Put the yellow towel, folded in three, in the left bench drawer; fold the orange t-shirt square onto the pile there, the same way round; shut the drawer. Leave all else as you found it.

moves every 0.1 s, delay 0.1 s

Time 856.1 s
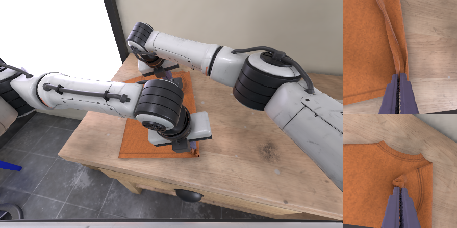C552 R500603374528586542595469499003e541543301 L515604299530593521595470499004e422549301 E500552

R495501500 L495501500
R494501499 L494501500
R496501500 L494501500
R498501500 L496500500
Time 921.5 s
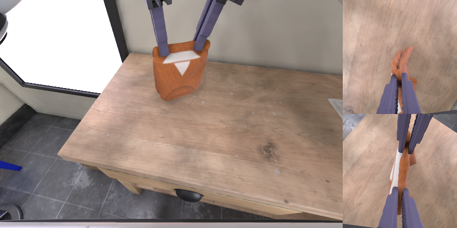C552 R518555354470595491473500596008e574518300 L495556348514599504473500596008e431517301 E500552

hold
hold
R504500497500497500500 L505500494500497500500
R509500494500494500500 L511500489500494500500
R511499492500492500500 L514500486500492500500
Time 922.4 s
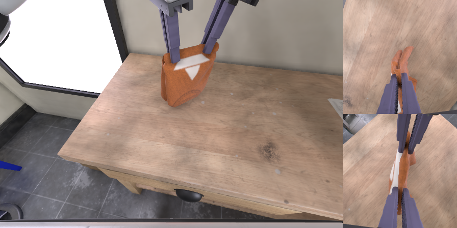C552 R524555349472595487457500590008e579519299 L503556339513599506457500590008e432516302 E500552

R513500489500489500500e511493495 L516499481499490500500
R513499488500488500500e511495495 L517499480499489500500
R513499487499488499500e509495495 L518500480500488500500
R512500486499488499500e510492493 L517500480500488500500
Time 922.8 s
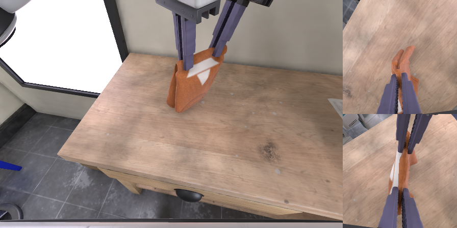C552 R530555344475595482442500582008e584517297 L510556330511599508443500582008e435515301 E500552

R511500487500488500500e511492493 L516500479499488499500
R510499487500488500500e510492493 L517500479499488499500
R510500486499488500500e508492494 L517500479500488500500
R510500486500488500500e508494495 L517500479500488500500
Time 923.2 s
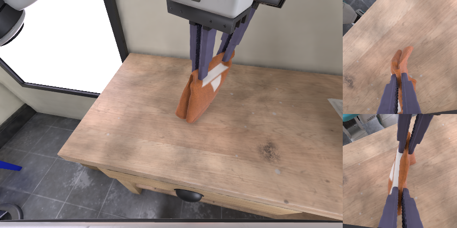C552 R534555338479595478429500570008e589514294 L518556321510599510429500570008e440513301 E500552

R509500486500488500500e508495494 L516500479499488500500
R508500486500488500500e507493494 L515500480499489500500
R508500486500488500500e507495495 L515500480500489500500
R507500486499489500500e507494494 L515500480500489500500
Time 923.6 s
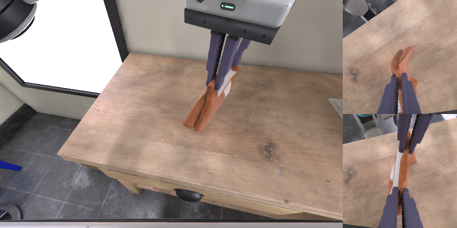C552 R538555332483595475417500556008e593511291 L525555312508599512417500556008e447511300 E500552

R506501486499489500500e506493494 L514501481500489500500
R505501486500489500500e506495494 L513501482499490499500
R505500486500490500500 L512501482499490499500e512493495
R505500486500490500500e506496495 L511501483500490500500
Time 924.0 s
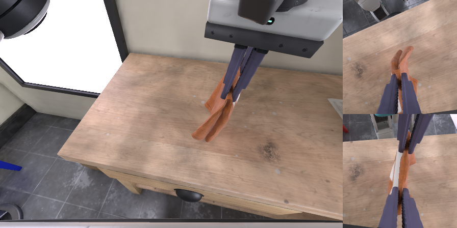C552 R541556326487595472409500541008e596508289 L531556304507599512409501542008e453508298 E500552

R504500487500490500500e504492494 L511501484500491500500
R503501488500491500500e503494495 L510500485500492500500e511490493
R502501489500492500500 L509500487500492500500e509485490
R502500489500493500500 L508501488499492500500e509489492
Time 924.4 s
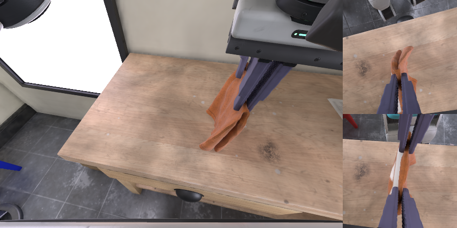C552 R542556320491595470404500528008e598506286 L535556297504599514404500529008e458505295 E500552

R501500491499494500500 L507501490499493500500
R500500495499496500500 L504500494
hold
hold
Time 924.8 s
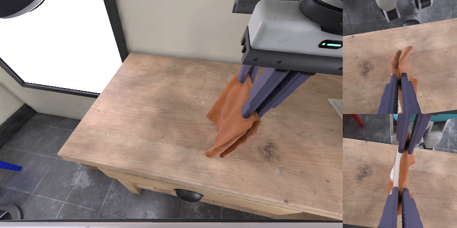C552 R543556317493595469402500521008e599506285 L538557293503599513402500521008e462501292 E500552

hold
hold
hold
hold
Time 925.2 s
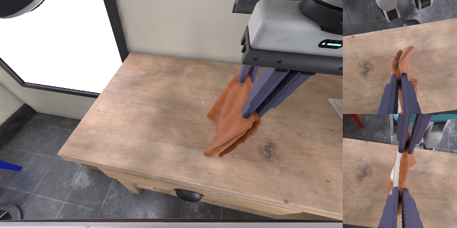C552 R543556317493595469402500521008e599506285 L538557293503599513402500521008e462501292 E500552

hold
hold
hold
hold
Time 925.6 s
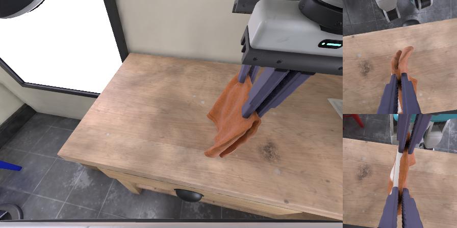C552 R543556317493595469402500521008e599506285 L538557293503599513402500521008e462501292 E500552

hold
hold
hold
hold
hold
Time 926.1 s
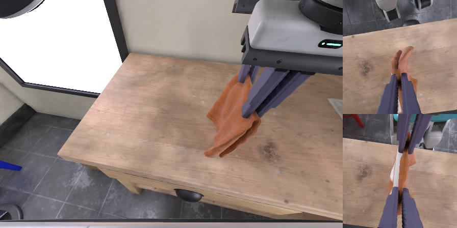C552 R543556317493595469402500521008e599506285 L538557293503599513402500521008e462501292 E500552

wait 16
R497502501 L496502500
R493504501 L492504501
R490506501 L490506501
R489506501 L489506501
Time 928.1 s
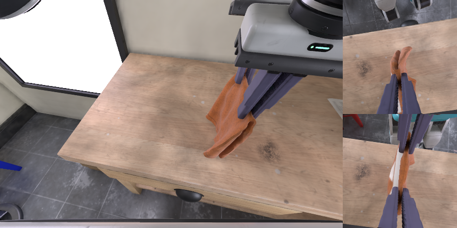C552 R541557317493595469402500521008e599506286 L535558293503599513402500521008e460502293 E500552

R489507501 L489507501
R488507502 L488508501
R487508502 L487508502500499500500
R486509502 L487509502
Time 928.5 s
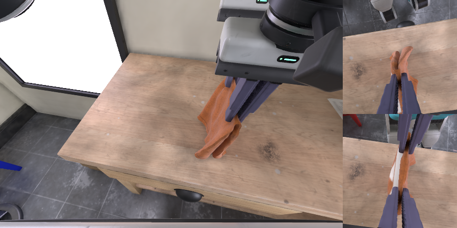C552 R536561318493595469402500521008e596507288 L530561294503599513402500521008e455503295 E500552

R486510502 L486510502
R486511503501500500500 L485510502
R485512503 L485511502
R484512503500500499500 L484513503500500499500
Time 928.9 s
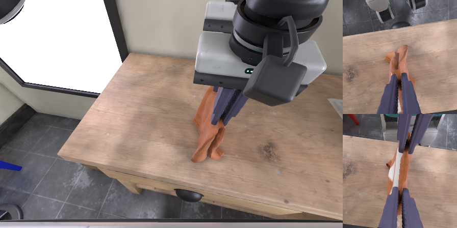C552 R529565319494595470402500521008e592509291 L524566295503599514402501521008e449506298 E500552

R483513503500500498500 L483514503
R483515504e483502508 L483514504499500499500
R483515504500499499500e482501507 L483515504499500498500
R483515504500499499500e481504508 L482516503499500498500
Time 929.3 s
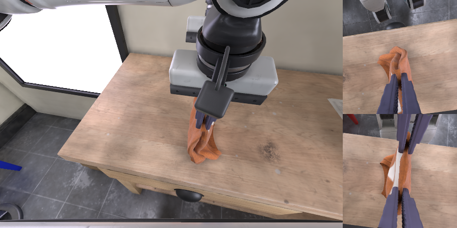C552 R522572320496595469402503521008e585511295 L517572297506599513402503521008e440510300 E500552

R482516503500500498500 L482516503
R483517504500500498500 L483516504500500499500
R483516504500500498500 L483516504500500498500
R484515503500500498500 L484515503499500497500e477510499
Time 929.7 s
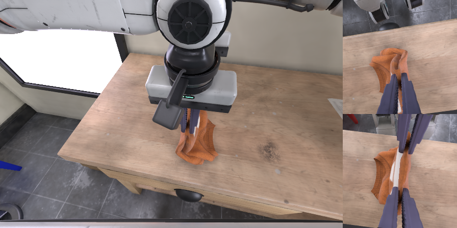C552 R514579322499595469402506521008e576513298 L509579298508599513402505521008e430515301 E500552

R490509502 L491509502e486505499
L497503500e496500499
hold
hold
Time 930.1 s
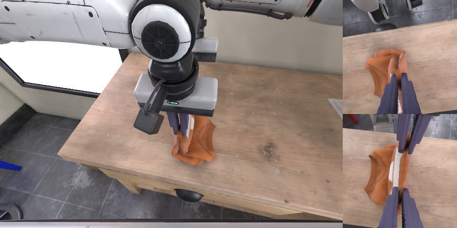C552 R510582323500595469402507521008e571515300 L505582299510599512403508521008e424517301 E500552

hold
hold
R494507501499500498500 L494507501500500499500
R487514503499500497500 L487514503499500498500
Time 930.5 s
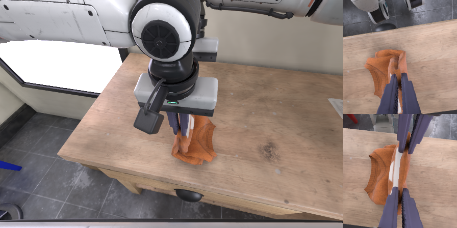C552 R510582323500595469403507521008e571515300 L505583299511599512403508521008e424517301 E500552

R483517504499499497500 L483516504499500497500
R484516504500499498500 L484516503499500497500
R486515502500500498500 L486515503500499498500
R487514502500500498500 L486514503500499498500
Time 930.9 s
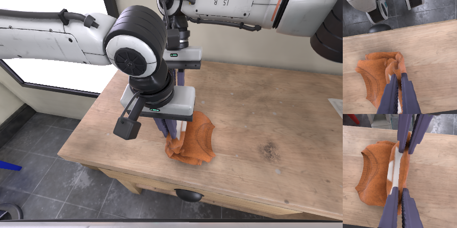C552 R503589324504594467403512521008e562519302 L498590301514598511403512521008e415522299 E500552

R487514503500500497500 L487514503499500497500
R488513503 L488514503
R489513502500500498500 L489513502500500498500
R490512502500500498500 L490511502500500498500
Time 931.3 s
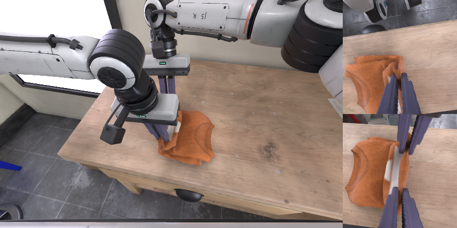C552 R498595325507594467403515521008e553523302 L493596302518598510403515521008e407527297 E500552

R490511502500500498500 L490511501499500498500
R491511502500500498500 L491511502499500498500
R492510502500500498500 L492510502500500498500
R493509502500499498500 L493509501500500498500
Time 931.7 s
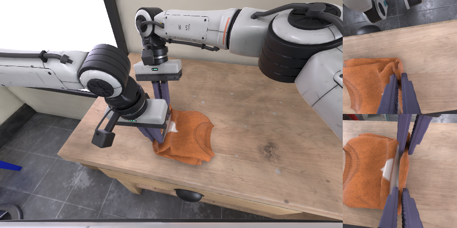C552 R494600326510593466404518521008e545527302 L489601303521597510404519521008e400532294 E500552

R494508501 L494508501
R495507501500500499500 L494507501499500499500
R497505501 L497505501
hold
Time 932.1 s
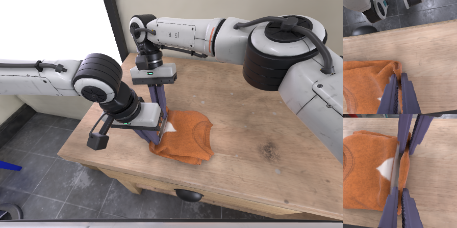C552 R491603326513593466404520520008e539530301 L486604303523597509404521521008e396534291 E500552

hold
R500500500
R499500500500500500507 L500500500500500500508
L499500500
R498500501500500500516 L498500500500500500517
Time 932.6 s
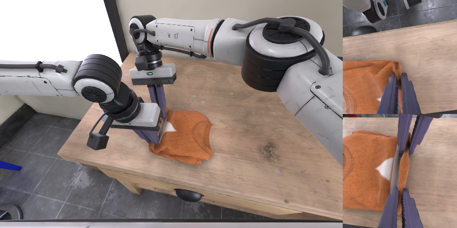C552 R491604327513593466404520521008e538531301 L486604303523597509404521521008e396535291 E500552

R497500501 L497500501
R497500500500500500510 L497500501500500500518
R496499501 L496499501
R496499501500500501511 L496499501501500501510
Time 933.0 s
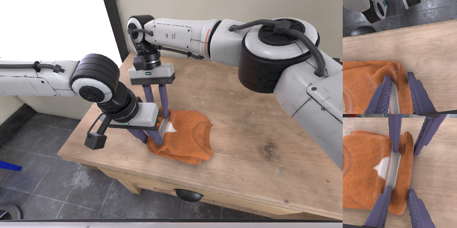C552 R490604327513593466404521521034e537531300 L485604304523597509404521521034e395535291 E500552

R495499501 L495499501
R495499501500500502510 L495499501500500502511
R493498501501500503500 L493498502500500503500
R494497502501500503500 L493497502501500503500
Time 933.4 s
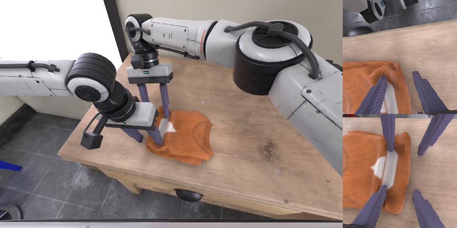C552 R488603327511593466404519521055e535532300 L483604304521597510404519521055e394534290 E500552

R493497502501500503500 L493497501501499503500
R492497501500500503503 L493497501500499503503e500493500
R491496501501500504500 L492496501500500504500e500490500
R490495502501500505500 L490495502501500505500e503493501
